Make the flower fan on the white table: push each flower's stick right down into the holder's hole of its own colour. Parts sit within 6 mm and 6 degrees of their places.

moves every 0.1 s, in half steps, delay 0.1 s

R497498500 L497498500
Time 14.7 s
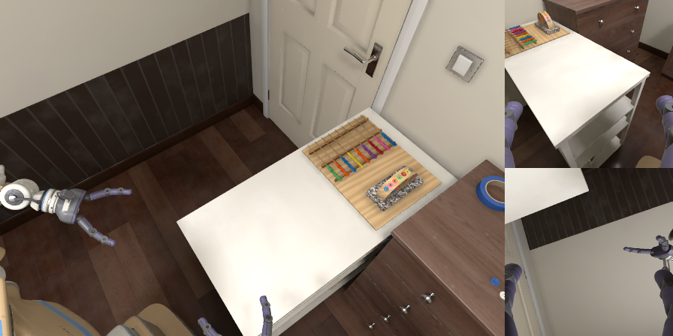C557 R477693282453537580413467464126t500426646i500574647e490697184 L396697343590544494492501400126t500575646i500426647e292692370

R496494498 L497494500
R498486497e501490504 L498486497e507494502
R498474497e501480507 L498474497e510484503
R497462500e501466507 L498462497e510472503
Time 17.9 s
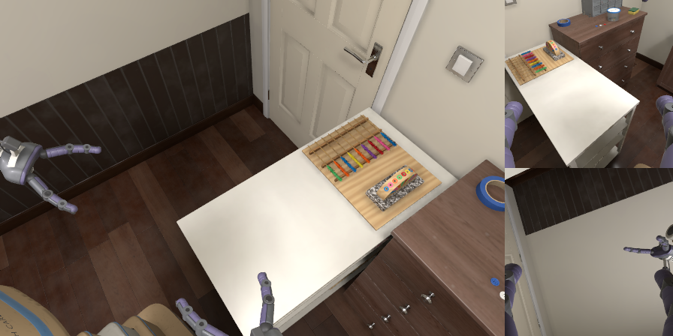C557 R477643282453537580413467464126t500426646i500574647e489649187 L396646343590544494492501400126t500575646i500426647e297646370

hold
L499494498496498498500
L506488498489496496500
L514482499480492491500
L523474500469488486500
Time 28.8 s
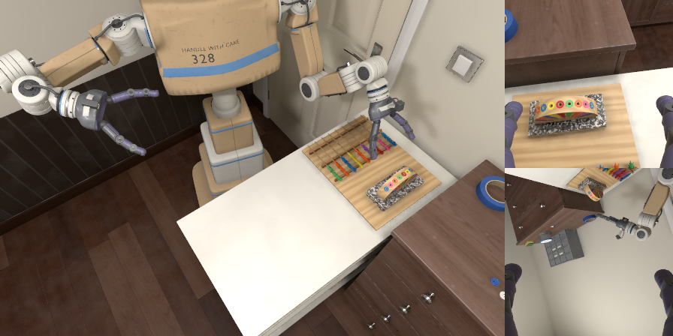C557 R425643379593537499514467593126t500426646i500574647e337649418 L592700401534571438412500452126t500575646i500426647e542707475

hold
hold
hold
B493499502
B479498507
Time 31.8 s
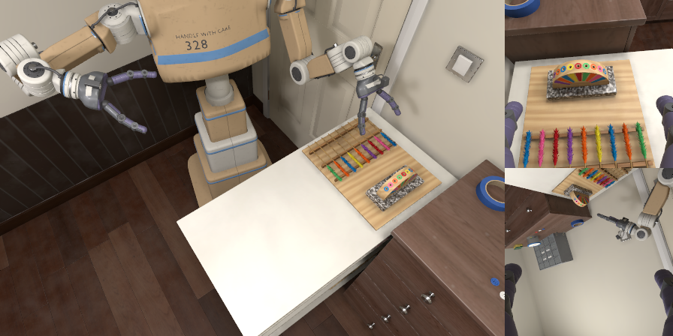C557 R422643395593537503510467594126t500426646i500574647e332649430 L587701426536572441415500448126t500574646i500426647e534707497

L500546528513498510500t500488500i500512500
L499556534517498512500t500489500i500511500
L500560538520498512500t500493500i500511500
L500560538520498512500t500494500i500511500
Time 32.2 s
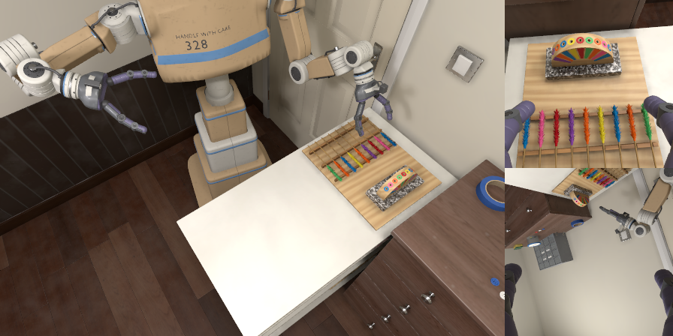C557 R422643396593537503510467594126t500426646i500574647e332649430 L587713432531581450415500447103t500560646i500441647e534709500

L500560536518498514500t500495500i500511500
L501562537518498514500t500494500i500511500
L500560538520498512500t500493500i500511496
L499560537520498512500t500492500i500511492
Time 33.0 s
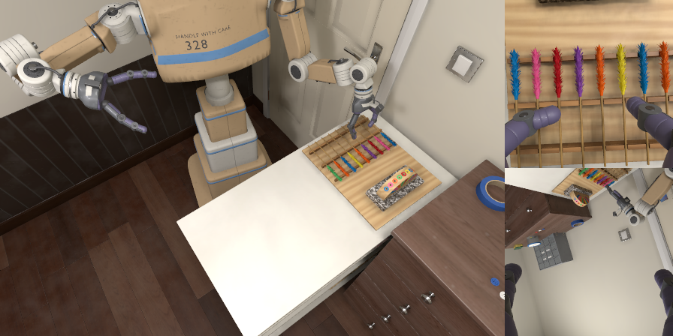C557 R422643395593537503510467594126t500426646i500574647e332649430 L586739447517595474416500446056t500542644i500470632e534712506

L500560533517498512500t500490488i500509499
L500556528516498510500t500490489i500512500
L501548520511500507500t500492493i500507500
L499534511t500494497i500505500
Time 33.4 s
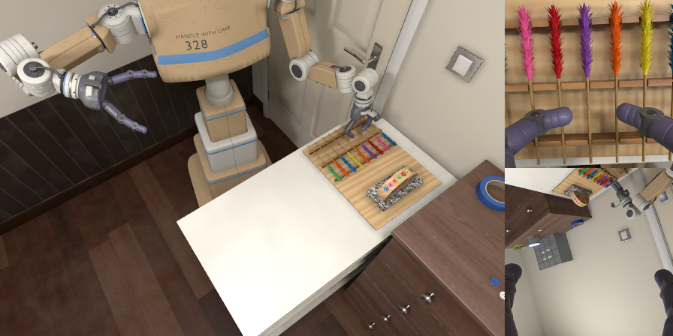C557 R422643395593537503510467594126t500426646i500574647e332649430 L586751452510598485417500445032t500530631i500481631e535712508

L499520506t500495499i500504500
Lt500495500
Lt500492500
Lt500494500
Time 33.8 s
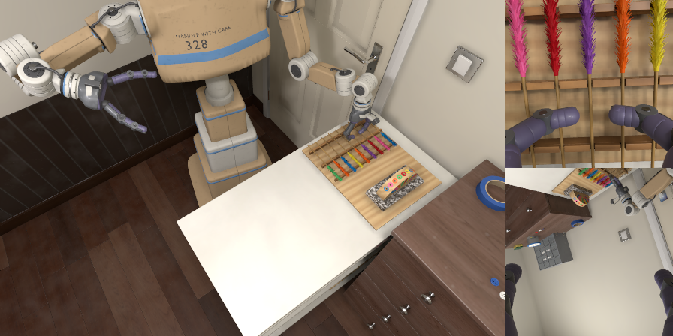C557 R422643396593537503510467594126t500426646i500574647e332649430 L586754453510598485417500445024t500525630i500484631e534712508

Lt500495500
Lt500496500
L501500502t500496500
L500512500t500499499i500503498
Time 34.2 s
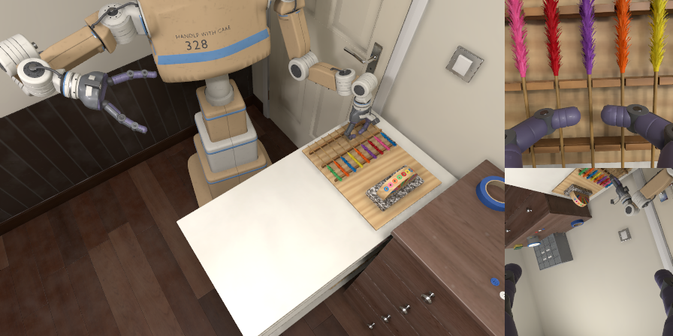C557 R422643395593537503510467594126t500426646i500574647e332649430 L586754453510598485417500445017t500518630i500485631e534712508

L498526501t500498500i500500499
L500530503t500499500
L500524503i500499501
L500514503i500499501
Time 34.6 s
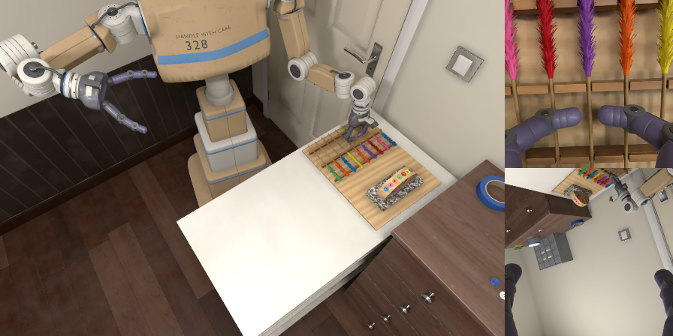C557 R422643396593537503510467594126t500426646i500574647e332649430 L586759452510598485417500445014t500516630i500486630e533713509

L500508503
hold
hold
hold
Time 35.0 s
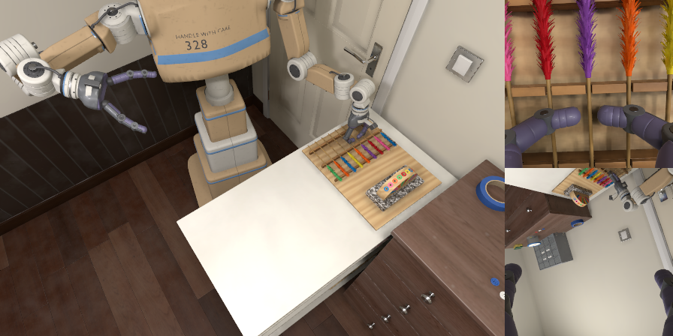C557 R422643396593537503510467594126t500426646i500574647e332649430 L586760452510598485417500445014t500516630i500485631e533713509

hold
hold
Lt500495500i500505500
hold
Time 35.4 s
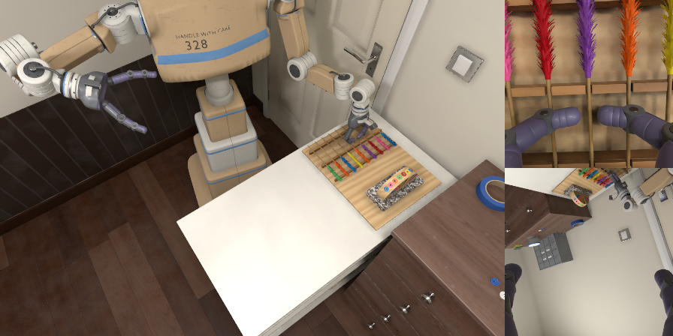C557 R422643395593537503510467594126t500426646i500574647e332649430 L586760452510598485417500445013t500515630i500486631e533713509

Lt500495500i500505500
Lt500496500i500505500
Lt500497500i500505500
Lt500497500i500506499
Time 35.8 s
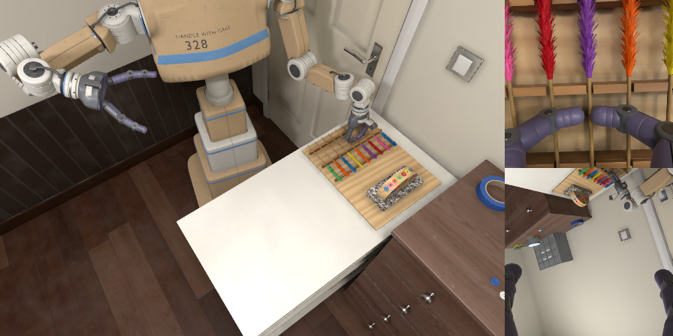C557 R422643396593537503510467594126t500426646i500574647e332649430 L586760452510598485417500445003t500509630i500490631e533713509

Lt500496500i500505500
Lt500501500i500501500
Lt500498498i500505497
hold
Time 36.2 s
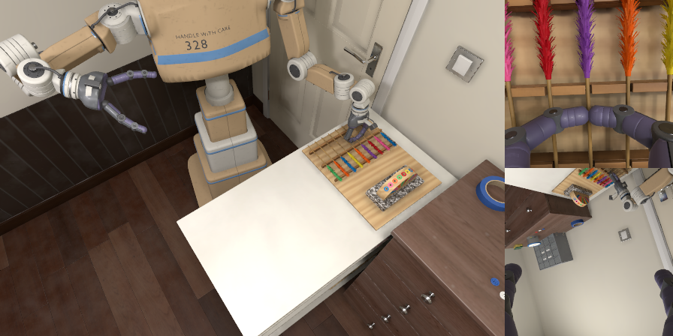C557 R422643395593537503510467594126t500426646i500574647e332649430 L586760452510598485417500445000t500508630i500493631e533713509

Lt500497498i500505497
hold
Li500504498
L500490503
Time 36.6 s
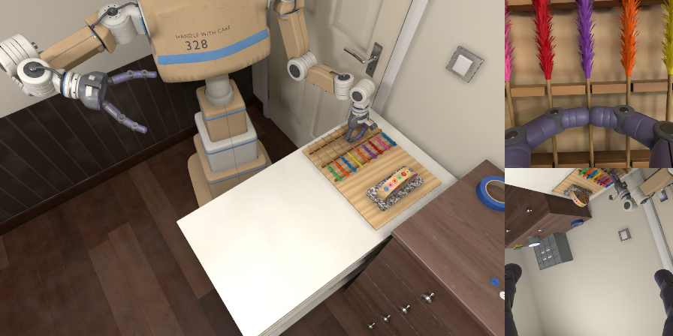C557 R422643395593537503510467594126t500426646i500574647e332649430 L586761452510598485417500445000t500508629i500494630e533713509

L501472502
L510452497494496499500
L524438491484488500500
L544440481470478498500t500496498i500506497
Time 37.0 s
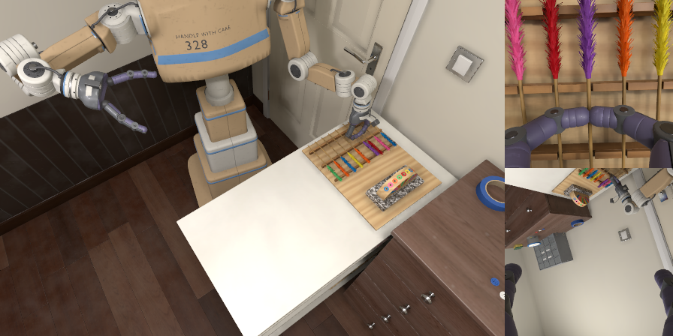C557 R422643396593537503510467594126t500426646i500574647e332649430 L588753451511598481418498442000t500508629i500494630e534712508

L563454473458470495500i500507497
L573468470451464493500t500495498i500508496
L578472466447460494500t500495497i500508495
L576474468448462493500t500494496i500509494
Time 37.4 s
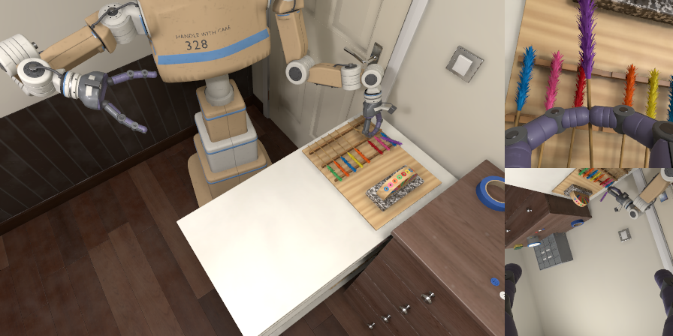C557 R422643396593537503510467594126t500426646i500574647e332649430 L602745444521586454434478428000t500507630i500494630e529708497

L576476468448462493500t500493496i500510494e482454422
L578476466447460491500
L575476466448460493500
L575476463447460491500
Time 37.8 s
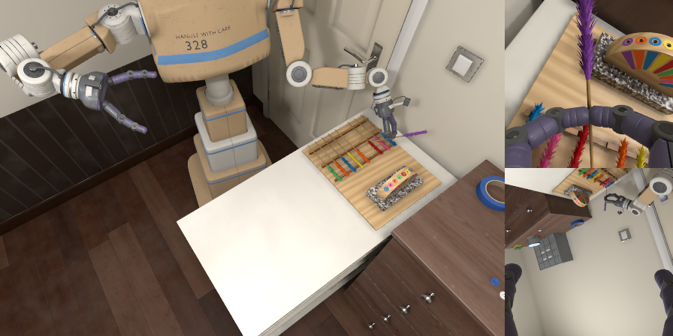C557 R422643395593537503510467594126t500426646i500574647e332649430 L618739436539564434453453426000t500507630i500494630e528697481

L573476463448462493500
L576474460447460491500
L574474462448462493500
L567478459457468494500
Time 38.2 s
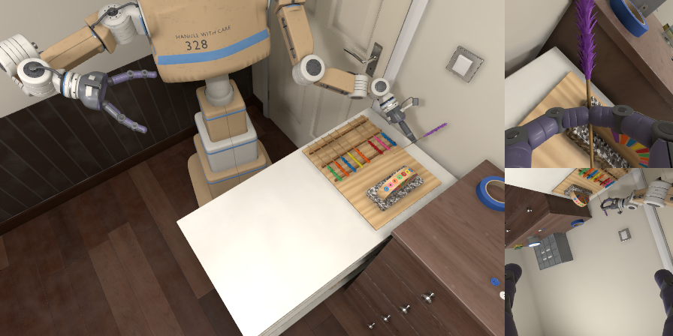C557 R422643395593537503510467594126t500426646i500574647e332649430 L633735427560537429469429437000t500506630i500494630e536689476

L556482455471478495500
L541490458486490498500
L525496465494496499500
L513496477
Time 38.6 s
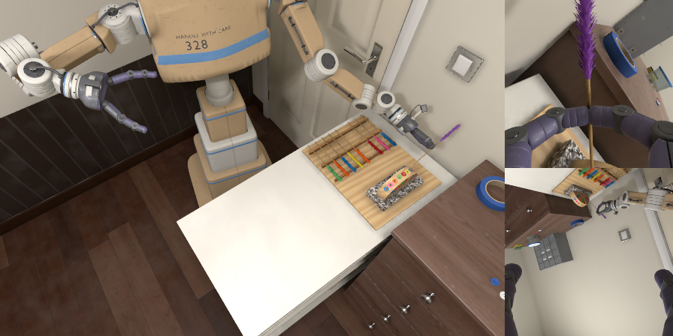C557 R422643395593537503510467594126t500426646i500574647e332649431 L643733418567527431474421444000t500506630i500494630e547688480

L504496492i500511493
L500496500t500495497i500508495
Lt500496497i500507496
hold
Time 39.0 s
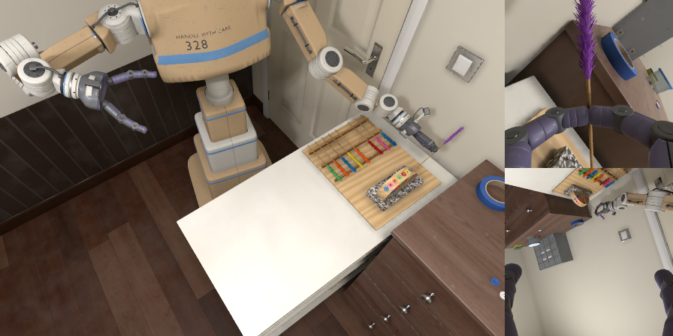C557 R422643396593537503510467594126t500426646i500574647e332649431 L643733417567526431473421444000t500507630i500494630e548687481

L497498500
L493502498t500498498i500505497
L490504497
L490504497
L492500499
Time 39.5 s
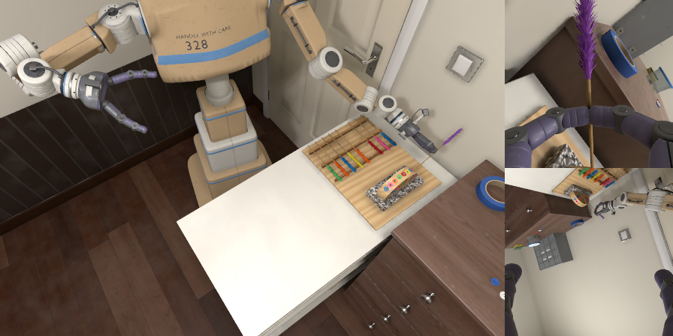C557 R422643395593537503510467594126t500426646i500574647e332649430 L642734416567526431473421444000t500507630i500494630e548688481

L494500499
L496500501
L496500501
L494500499
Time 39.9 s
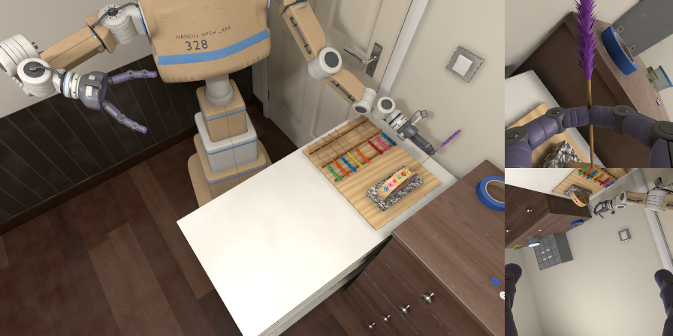C557 R422643396593537503510467594126t500426646i500574647e332649430 L641735415567526431473421444000t500507630i500494630e548688481

L494500499
L493500501
L492502499i500504498
hold
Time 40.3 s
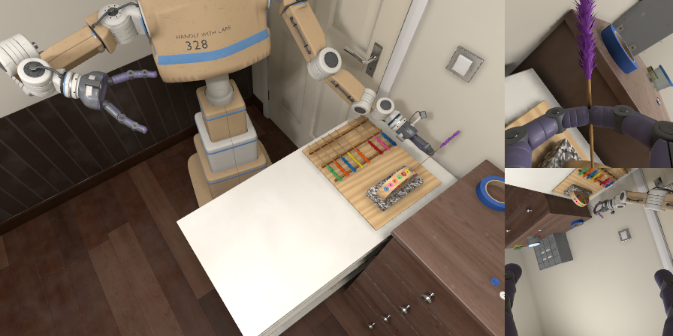C557 R422643396593537503510467594126t500426646i500574647e332649430 L641735415568526431473421444000t500507630i500494630e547688481

hold
hold
L489504496
L483510491
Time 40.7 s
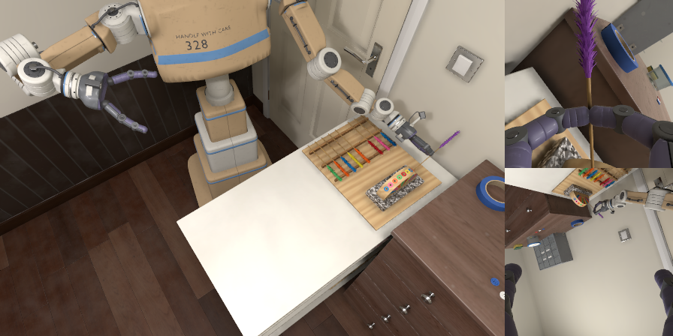C557 R422643396593537503510467594126t500426646i500574647e332649430 L640736415568526431473421444000t500507630i500494630e547689481

L477514487
L477514487
L479512489
L480510491
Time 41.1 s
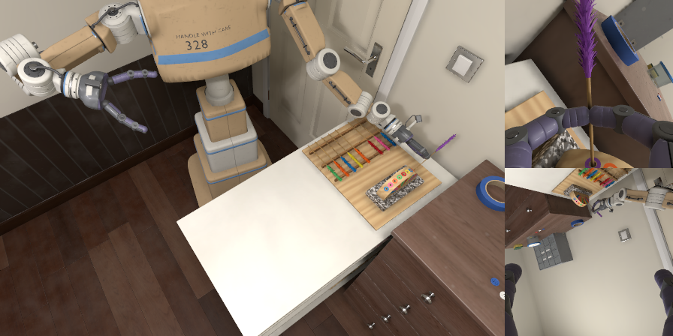C557 R422643396593537503510467594126t500426646i500574647e332649430 L637738413568526431473421444000t500507630i500494630e547690482

L483508491
L487506493
hold
hold
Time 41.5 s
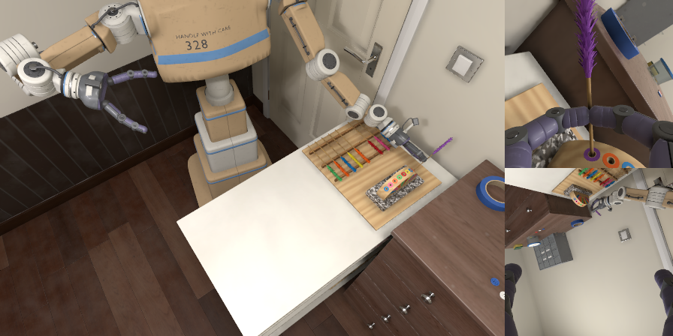C557 R422643396593537503510467594126t500426646i500574647e332649430 L635740411568526431473421444000t500507630i500494630e546690482

hold
Lt500498499i500502499
Lt500500501i500501500
Lt500502500i500498500
L494500499t500505500i500496500
Lt500508500i500491500
Li500491500
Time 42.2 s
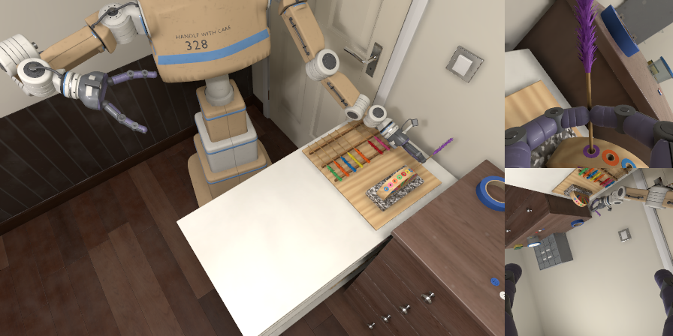C557 R422643395593537503510467594126t500426646i500574647e332649430 L634740410567527431473421444002t500510630i500492630e546690482

Li500494500
Lt500501500
hold
hold
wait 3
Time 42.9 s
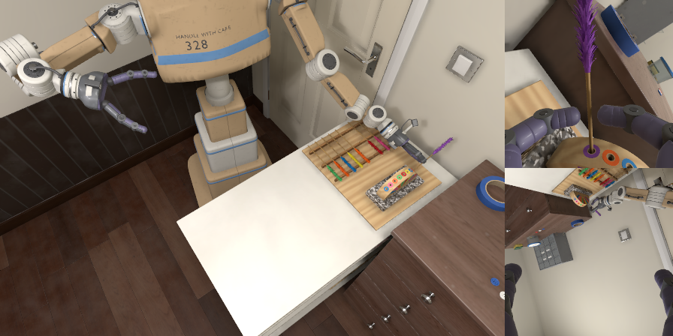C557 R422643395593537503510467594126t500426646i500574647e332649430 L634740411567526431473421444014t500516630i500485630e546691482

L498496504
L497494505
hold
hold
hold
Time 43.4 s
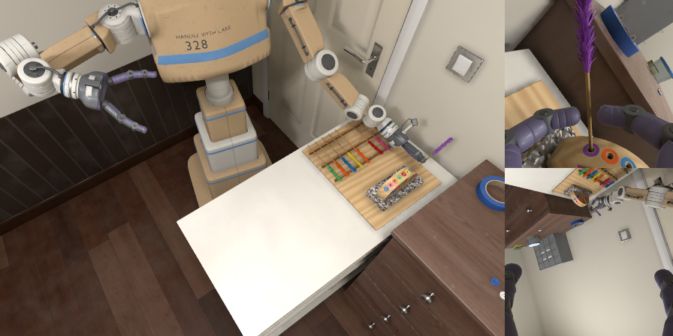C557 R422643395593537503510467594126t500426646i500574647e332649430 L634740411567526431473421444014t500516630i500485630e545690482

hold
Le504508512
hold
Le501516517
hold
Le502516519
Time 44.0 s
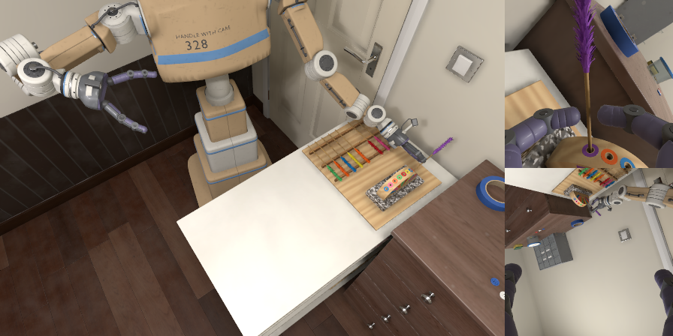C557 R422643395593537503510467594126t500426646i500574647e332649431 L634740411567527431473422444014t500516630i500485630e545693484

L496494508
L483492521e462528507
L466486532503504500500
L446486545514512502500
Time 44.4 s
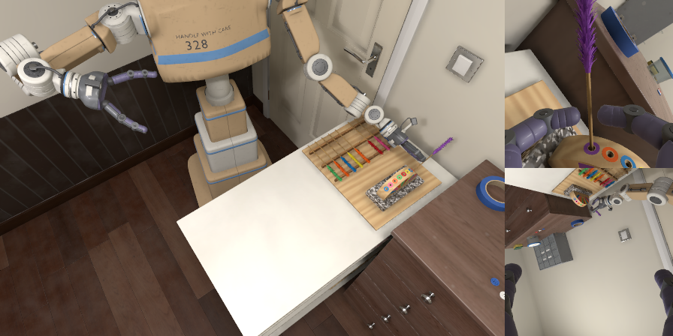C557 R422643396593538503510467594126t500426646i500574647e332649430 L632740413567527431474422444014t500516630i500485630e537699486

L434492555527520502500
L429500556541528503500
L429508551551536506500
L430512547553540506500
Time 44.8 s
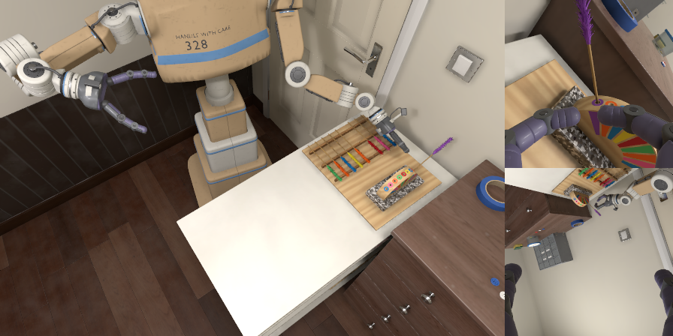C557 R422643396593537504510467594126t500426646i500574647e332649430 L618739423555544429465435433014t500516630i500485630e522704488

L429516546556540507500
L429516546556540507500
L431514545555540508500
L431514545555542508500
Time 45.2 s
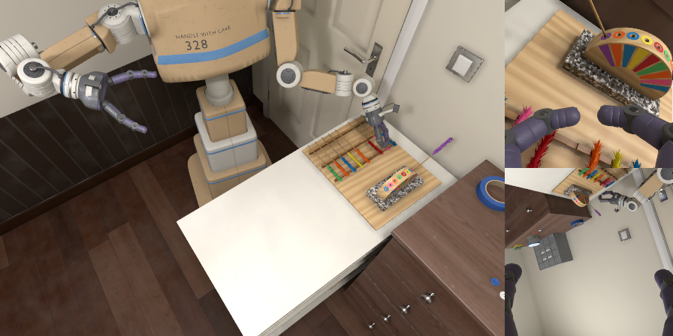C557 R422643395593537504510467594126t500426646i500574647e332649430 L603743433535572439447461424014t500516630i500485630e521709495

L432516543555542508500
L431518545557542508500
L432518543555540508500
L440518540549534507500
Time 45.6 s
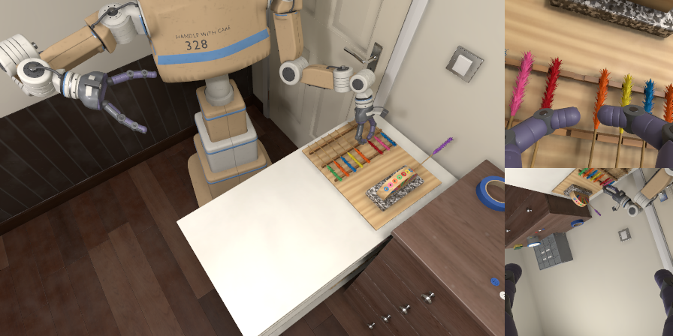C557 R422643396593537503510467594126t500426646i500574647e332649430 L588747442517592464428487432014t500516630i500485630e528713505

L452520533541528506500
L473526521527518505500
L487526513512510503500
L498516507504504502500
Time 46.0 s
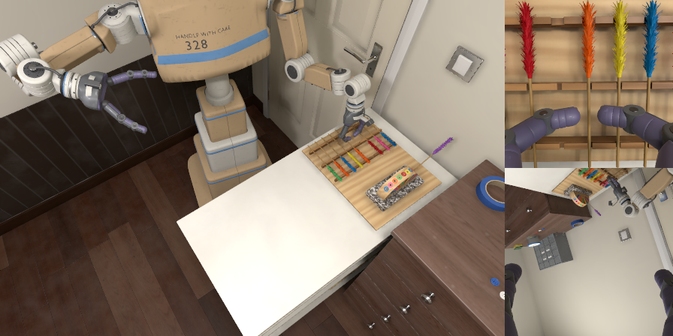C557 R422643395593537503510467594126t500426646i500574647e332649430 L579752447511598485417500444014t500516630i500485630e531713507

L501504504
hold
hold
hold
hold
